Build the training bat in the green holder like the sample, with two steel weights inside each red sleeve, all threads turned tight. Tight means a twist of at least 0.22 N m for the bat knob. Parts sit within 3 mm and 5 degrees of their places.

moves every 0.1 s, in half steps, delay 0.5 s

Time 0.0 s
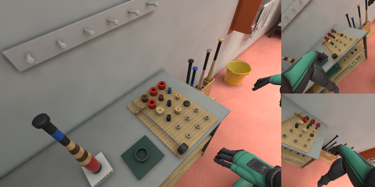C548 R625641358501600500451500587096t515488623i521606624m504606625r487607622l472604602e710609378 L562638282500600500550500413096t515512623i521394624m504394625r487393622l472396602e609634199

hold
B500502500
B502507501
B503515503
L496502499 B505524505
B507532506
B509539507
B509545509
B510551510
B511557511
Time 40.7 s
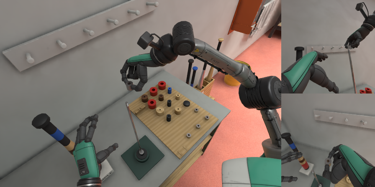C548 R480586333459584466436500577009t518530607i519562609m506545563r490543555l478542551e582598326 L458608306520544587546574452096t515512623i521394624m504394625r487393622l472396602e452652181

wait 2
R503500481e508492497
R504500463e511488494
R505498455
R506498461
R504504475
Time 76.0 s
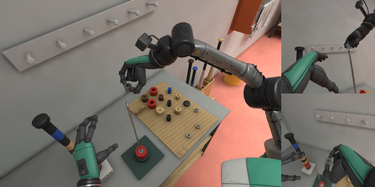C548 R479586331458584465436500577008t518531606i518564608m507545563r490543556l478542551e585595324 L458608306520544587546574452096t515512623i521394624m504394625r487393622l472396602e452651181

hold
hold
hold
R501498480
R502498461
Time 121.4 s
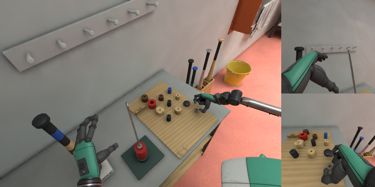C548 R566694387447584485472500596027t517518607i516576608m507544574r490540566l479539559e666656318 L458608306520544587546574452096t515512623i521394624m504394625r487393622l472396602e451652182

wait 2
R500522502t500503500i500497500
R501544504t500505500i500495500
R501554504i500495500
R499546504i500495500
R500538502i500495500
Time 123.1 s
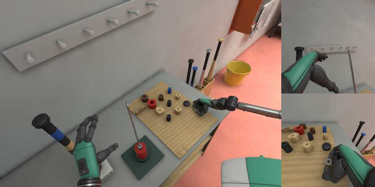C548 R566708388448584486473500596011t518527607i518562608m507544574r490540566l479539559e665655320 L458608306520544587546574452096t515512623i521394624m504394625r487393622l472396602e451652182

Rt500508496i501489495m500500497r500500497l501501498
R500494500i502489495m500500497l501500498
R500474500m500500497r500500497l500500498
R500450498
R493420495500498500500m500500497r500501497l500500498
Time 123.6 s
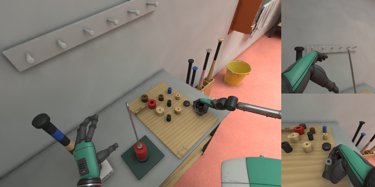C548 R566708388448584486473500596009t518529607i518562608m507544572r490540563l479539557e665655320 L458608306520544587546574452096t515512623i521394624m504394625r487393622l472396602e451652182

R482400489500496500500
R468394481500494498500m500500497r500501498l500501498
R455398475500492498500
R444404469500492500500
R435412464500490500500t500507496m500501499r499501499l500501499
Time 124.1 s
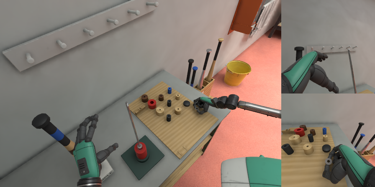C548 R566701388447584486473500596008t518530607i518562609m507544567r490540559l479540554e666655319 L458608306521544587546574452096t515512623i521394624m504394625r487393622l472396602e451652182

R433414461500490500500
R433414463500490500500
R433414463500490500500
R433414463500488500500e449448535
R431416463500488500500e448440531
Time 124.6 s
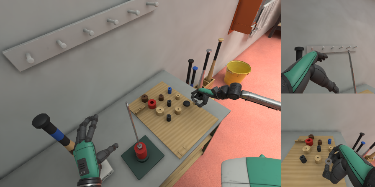C548 R555675382448584483468500595008t518530607i518562609m507544564r490541557l478541552e661649326 L458608306520544587546574452096t515512623i521394624m504394625r487393622l472396602e451652182

R431414463500490502500
R433416463500490500500
R433414463500490500500
R433414463500490500500
R433414463500490502500
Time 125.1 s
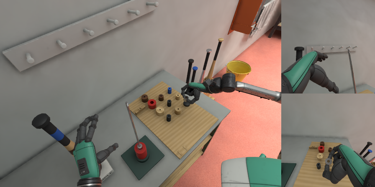C548 R537653372451584478459500591009t518530607i518562609m507545563r490542556l478541551e648637336 L458608306520544587546574452096t515512623i521394624m504394625r487393622l472396602e451652181

R433414463500490500500
R431414463500490500500e424440496
R431414463500490500500e423440490
R431414463500490502500e421446487
R433412461500490502500e418450481
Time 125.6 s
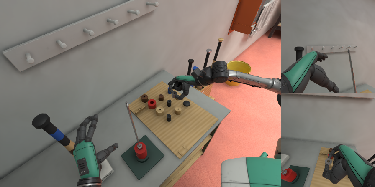C548 R520631362453584473451500587009t518530607i518562609m507545563r490542556l478541551e632623341 L458608306520544587546574452096t515512623i521394624m504394625r487393622l472396602e451652182

R433414461500490502500
R432416459500490502500
R431420453500492500500
R433432440500494500500
R438442429500496502500
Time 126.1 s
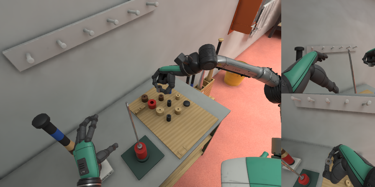C548 R502609353456584469443500582009t518530607i518562609m507545563r490542556l478541551e611608339 L458608306520544587546574452096t515512623i521394624m504394625r487393622l472396602e451652182

R451462435500498502500
R467476449
R485488472
R494494489
hold
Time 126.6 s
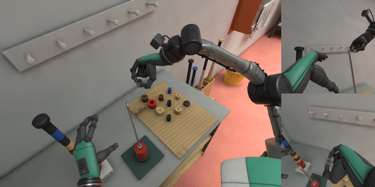C548 R485590340458584466437500577009t518530607i518562609m507545563r490542556l478541551e588598328 L458608306520544587546574452096t515512623i521394624m504394625r487393622l472396602e451652182

hold
hold
hold
hold
R501498482
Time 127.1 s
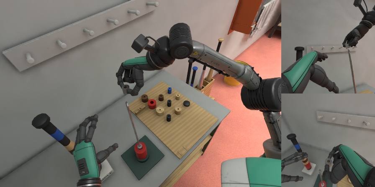C548 R478585330458584466436500577009t518530607i518562609m507545563r490542556l478541551e583596324 L458608306521544587546574452096t515512623i521394624m504394625r487393622l472396602e451652182

R502500463
R501498455
R500498462
R500502476e507492493
R500508490
R502512500
R502514500
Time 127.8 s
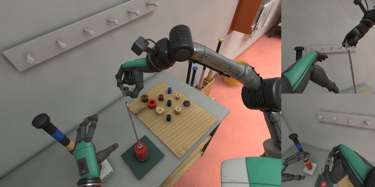C548 R478585326458584465436500577009t518530607i518562609m507545563r490542556l478541551e584595324 L458608306521544587546574452096t515512623i521394624m504394625r487393622l472396602e451652182

R502514500
R502514500
hold
hold
R500500498
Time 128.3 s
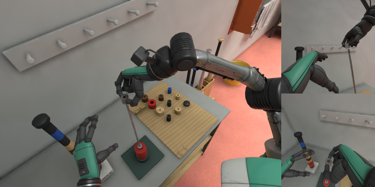C548 R478587322458584465436500577009t518530607i518562609m507545563r490542556l478541551e586595324 L458608306521544587546574452096t515512623i521394624m504394625r487393622l472396602e451652182

R500500498
hold
hold
R500520500
R500546500
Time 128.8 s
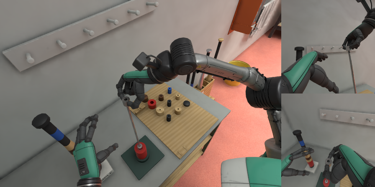C548 R478589322458584465436500577009t518530607i518562609m507545563r490542556l478541551e587595325 L458608306521544587546574452096t515512623i521394624m504394625r487393622l472396602e451652182

R502574502
R502592502
R502604502e532526533
R500606500e527526528
R500608500e523526527
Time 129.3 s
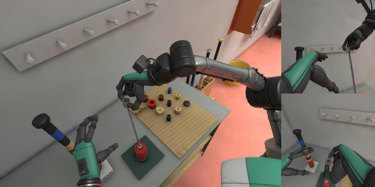C548 R478594321458584466436500577009t518530607i518562609m507545563r490542556l478541551e589597327 L458608306521544587546574452096t515512623i521394624m504394625r487393622l472396602e451652182

R500608500e516528526
R502606500e514526522
R502608500t500507497i502488494r500501499e510528521
R500606500e505526517
R500604500498500500500e501526516
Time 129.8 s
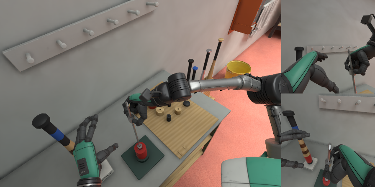C548 R478620322458584466436500577009t518530607i518562609m507545563r490542556l478541551e596604335 L458608306521544587546574452096t515512623i521394624m504394625r487393622l472396602e451652182

R500606500e497528517
R500604500e492528515
R500596500e490524512
R502586500
R500562500
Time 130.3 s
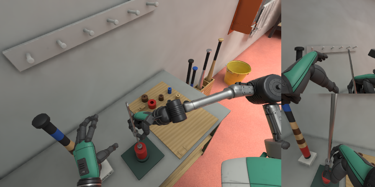C548 R478648322458584465436500577009t518530607i519562609m507545563r490543556l478541551e598610340 L458608306521544587546574452096t515512623i521394624m504394625r487393622l472396602e451652182

R500538500
R502516498
hold
R500502500
hold
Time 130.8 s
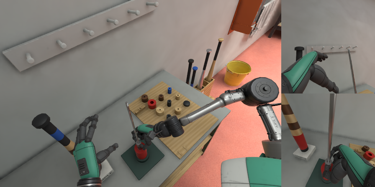C548 R478671323458584465436500577009t518530607i519562609m507545563r490543556l478541551e595617343 L458608306520544587546574452096t515512623i521394624m504394625r487393622l472396602e451652182

R500502500t500507497i501489494
Rt500504501i499493501
Rt501494511i497509514m500499503r500500502l500500501
Rt499476517i496531517m500499507r500500503l500500502
Rt498466513i497542509m500498508r500498507l500499503
